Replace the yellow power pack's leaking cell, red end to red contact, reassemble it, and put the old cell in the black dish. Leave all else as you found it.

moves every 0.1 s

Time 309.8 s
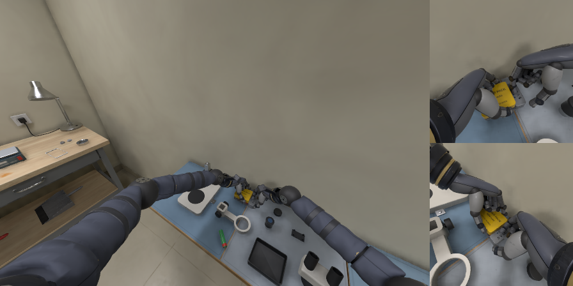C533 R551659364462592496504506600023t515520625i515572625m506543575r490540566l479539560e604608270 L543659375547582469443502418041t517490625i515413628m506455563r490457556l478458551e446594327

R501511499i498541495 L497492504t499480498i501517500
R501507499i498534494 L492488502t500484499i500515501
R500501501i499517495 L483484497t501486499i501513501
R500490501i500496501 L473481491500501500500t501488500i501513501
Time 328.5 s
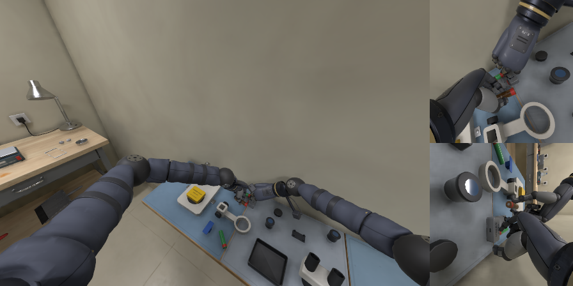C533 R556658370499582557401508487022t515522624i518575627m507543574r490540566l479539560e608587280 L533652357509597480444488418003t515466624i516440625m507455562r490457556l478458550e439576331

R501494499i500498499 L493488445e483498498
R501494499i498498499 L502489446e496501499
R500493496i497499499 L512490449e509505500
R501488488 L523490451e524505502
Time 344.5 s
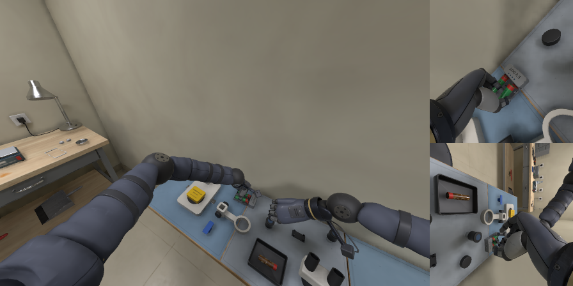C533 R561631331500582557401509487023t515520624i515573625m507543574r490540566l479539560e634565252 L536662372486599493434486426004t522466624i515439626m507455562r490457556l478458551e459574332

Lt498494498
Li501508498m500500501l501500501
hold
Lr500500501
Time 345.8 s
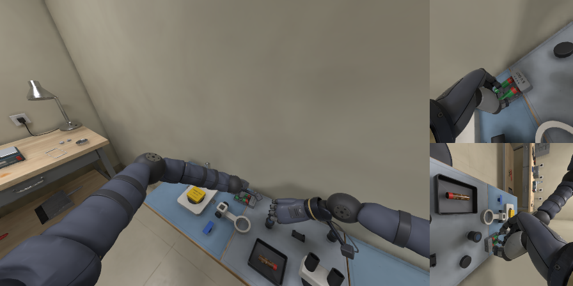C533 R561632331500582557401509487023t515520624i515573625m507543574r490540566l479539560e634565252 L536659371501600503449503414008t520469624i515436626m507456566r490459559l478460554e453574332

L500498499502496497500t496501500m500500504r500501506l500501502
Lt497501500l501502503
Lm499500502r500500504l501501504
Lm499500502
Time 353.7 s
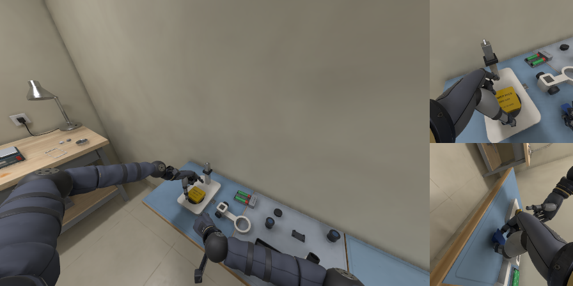C533 R495664334530584545417500556011t515527624i515564626m507543574r490540566l479539560e577618275 L476649375538589476443502418072t515512623i515394624m506456574r490460566l478461559e396573313

Rt500502500i501496499
Rt501509498i502490497m500500498r500500498l500500498
Rt501516495i502485494m500500497r500500497
Rt501517494i502484494m500500497r500500497l501500497
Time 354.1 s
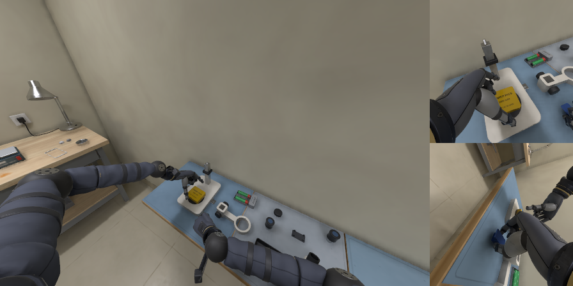C533 R495664334530584545417500556009t515528624i515562625m507543572r490540564l479540558e577618275 L476649375538589476443502418072t515512623i515394624m506456574r490460566l478461559e396573313

Rt502519494i503483494m500500497r500500497
R500498500t502518495m500500497r500500497l501501498
R500496500m500500497r500500497l500500498
R501492501m500500497r500500497l500500498
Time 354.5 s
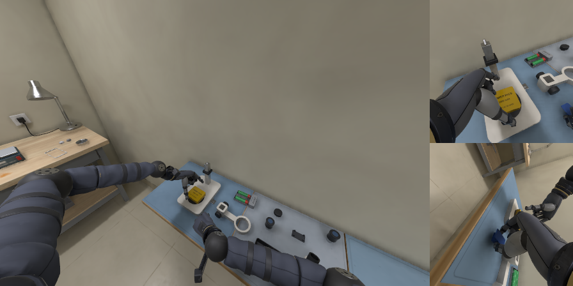C533 R495663334530584545417500556009t515529624i517562625m507543568r490540560l479540555e577618275 L476649375538589476443502418072t515512623i515394624m506456574r490460566l478461559e396573313

R503486502e504493507
R507479506m500500497r500501497l500501498e508489510
R512473511500499500500e512486510
R518473517e516483509
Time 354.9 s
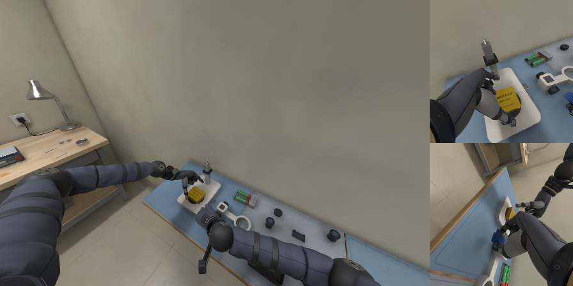C533 R499653338530584545417500555009t515529624i517562625m507543565r490541557l479541553e581613278 L476649374538589476443502418072t515512623i515394624m506456574r490460566l478461559e396573313

R525478523500498500500m500501498r499501499l500501498
R531487528500498500500 L500500500
R536495533500498500500
R538501535500498500500t503518495m500501499r500501499
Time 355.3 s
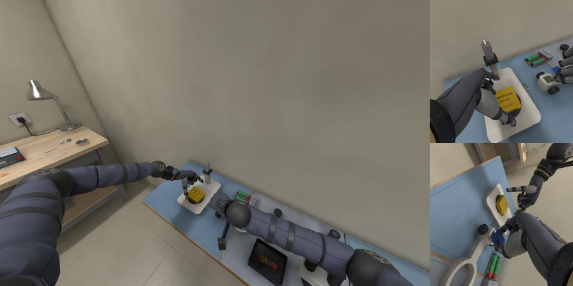C533 R513649351529584546415500553009t515529624i517562625m507544563r490542557l478542551e590606281 L476649375538589476443502418072t515512623i515394624m506456574r490460566l478461559e396573313

R539504536500498500500
R539506535500498500500
R538507535e513484504
R534510532500499500500
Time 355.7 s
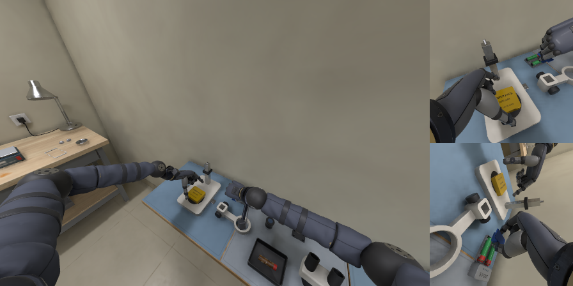C533 R529651367528584547414500551010t516529624i517562625m507545562r490542556l478542551e597599282 L476649375538589476443502418072t515512623i515394624m506456574r490460566l478461559e396572313

R529512527500498500500
R522513519
R514511512
R507507506
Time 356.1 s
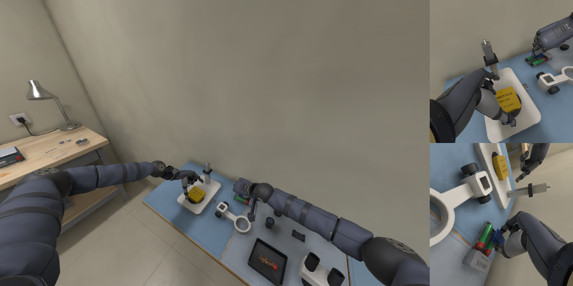C533 R538656374527584547413500549010t516529624i517562625m507545562r490542556l478542551e597596283 L476649375538589476443502418072t515512623i515394624m506456574r490460566l478461559e396572313

hold
R500500500
R500500500
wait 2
R500501500
R500502500500499500500t503518495i501483494r500501500
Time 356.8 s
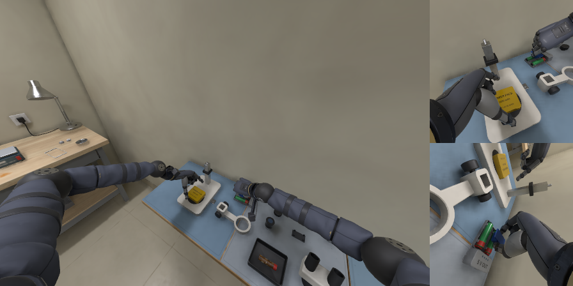C533 R538657375527584547413500549010t516529624i517562625m507545562r490542556l478542551e597596283 L476649375538589476443502418072t515512623i515394624m506456574r490460566l478461559e396572313

R501504499
R501506500501500500500
R501509500
R500509500
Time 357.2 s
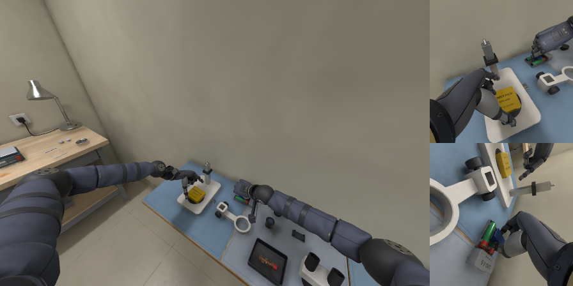C533 R538660375527584548413500549010t517529624i515562625m507545562r490543556l478542551e597598283 L476649375538589476443502418072t515512623i515394624m506456574r490460566l478461559e396572313

R500509500
R500508499
R500505499
R499503500
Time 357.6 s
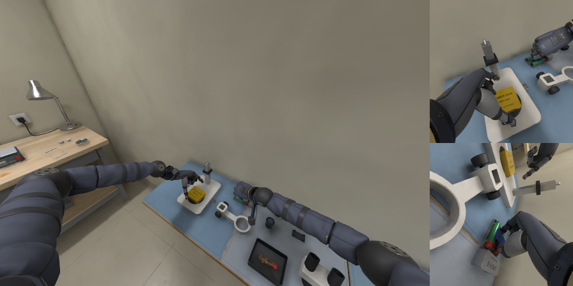C533 R539663375526584548413500549010t517529624i515562625m507545562r490543556l478542551e596599282 L476649375538589476443502418072t515512623i515394624m506456574r490460566l478461559e396572313

R500502500
R500502500
hold
hold
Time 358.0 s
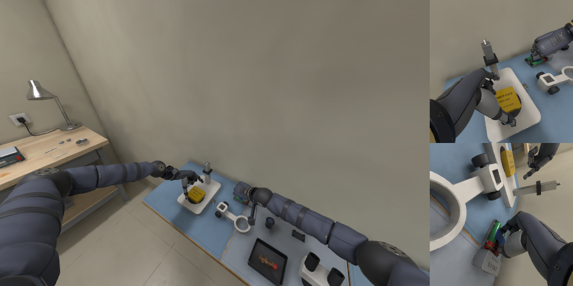C533 R538663375526584548413500549010t516529624i515562625m507545562r490543556l478542551e596599282 L476649375538589476443502418072t515512623i515394624m506456574r490460566l478461559e396572313

R501501500t501513496i502487496 L500502500t500491501i500504501
R501500500t501505499i501496499 L501504501500501500500t500491502i500508502
Rt500499500i500501500 L501507502t500481503i500514504m500500499r500500499
R501499500t500498500i500502500 L501510501500501500500t500497500i500505500m499500500r500500501
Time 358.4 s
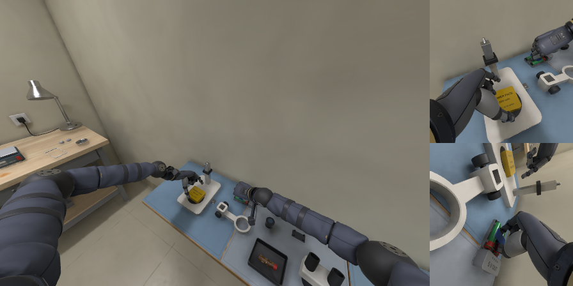C533 R538663375526584548413500549011t516528624i515564626m507545562r490543556l478542551e596599282 L476650375538589475443502418057t515501625i515403626m506456574r490460566l478461559e397574313

R500496500t500496500i500502500 L500513501500501500500t500487501i500514502m500500499r500500499
R501494500t500495500i500503500 L500514501t501470498i501531499m500500497r500500497l501500498
R504489499t500492500i500507500m500499505r500498503l500498504 L500514501t500505499i500496499m500500501r500500501l501500500
R509484498t499496500m500498507r500497504l500499503 L501511500r500500502
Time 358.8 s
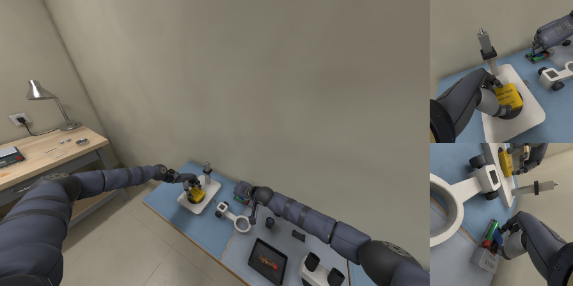C533 R539660374527584548413500549018t516523624i515568626m507545563r490542557l478541552e597598282 L476656376538589475442502419031t517486626i516422628m506456572r490460564l479461558e399578314

R519480495m500499508r500500505l501498506 L500511498t498520498i499479497m500500502
R528478493m499500506r500499503l501499504 L500511498t497516497i500492498l500500501
R532477492m499500505r500500502l500500503 Lt495512498i500499500
R531479491m500500502r500500502l500500502e526481488 Lt498502499
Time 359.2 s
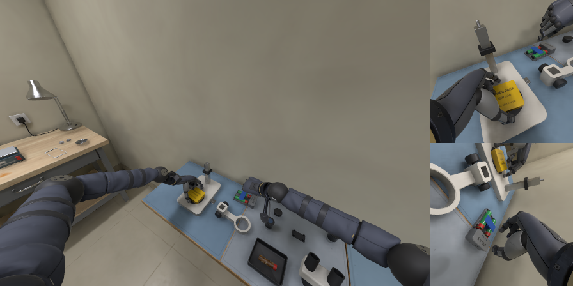C533 R550651371526584548413499549022t515521624i515572626m506543573r490541562l478539557e608592278 L476659375538589474442501419062t515507623i515403625m506456574r490460566l479461560e400580314

R524484493m500500502r500500502e520483490 Lt500496501
R516490495r500500502 Lt501495501i500501500
R508496498r500500502l501500501
Rr500500502
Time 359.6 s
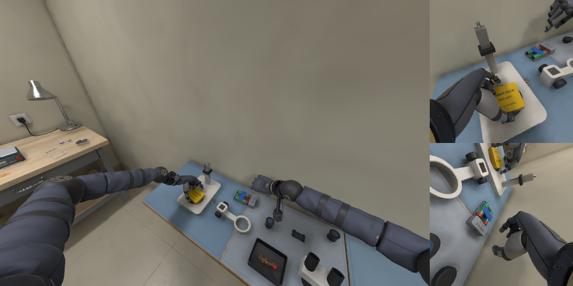C533 R558646370526584548413499549022t515521624i515573626m506543574r490541564l479539559e614587275 L476659375538589475442502419058t515503624i515404626m506456574r490460566l479461560e400580314

Lt500499500
L500500500
Lt500495500i500504500
Lt500494500i500505500
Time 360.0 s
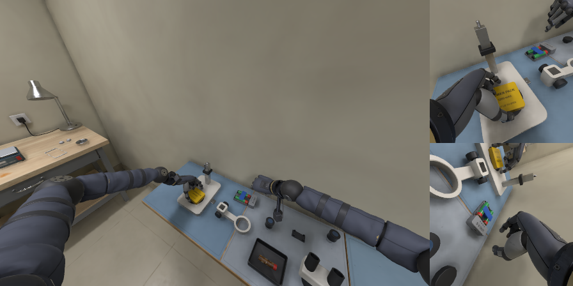C533 R558646370526584548413500549022t515521624i515573626m506543574r490541566l479539559e614587275 L476659376538589475442502419053t515500624i515407626m506456574r490460566l479461560e400580314

Lt500494500i500505500
Lt500494500i500505500
Lt500494500i500505500
Lt500494500i500505500
Lt500493500i500506500r500500499
